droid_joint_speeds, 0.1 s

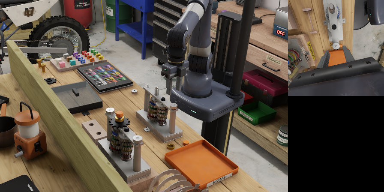R joints -25 17 85 0 77 115, 423 174 239, 0 0 -100, -100 -1 0, 45. Torso joints 514. Base. Camera 1420 1095 959, -59 -65 -49, -75 66 3

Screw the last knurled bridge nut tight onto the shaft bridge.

[0.36, -0.36, 0.28, 0.00, 0.08, -0.94, 0.58, -0.001, 0.000, 0.000, 0.00]
